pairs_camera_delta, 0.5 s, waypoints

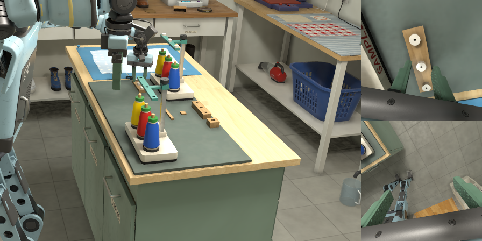R -168 -116 1407, -8 90 42, 7 43 -90, 110. L -192 -189 2459, -8 90 42, -99 -12 5, 36. Base. Camera 936, 8 -90 -42

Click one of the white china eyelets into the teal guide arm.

R: position x=+0 y=+0 z=+0 | L: position x=-1 y=+11 z=+6 rotation rx=+0.0 ry=+0.0 rz=-0.1 grip=-36 | base forward=+0 left=+0 turn_left=+0.0
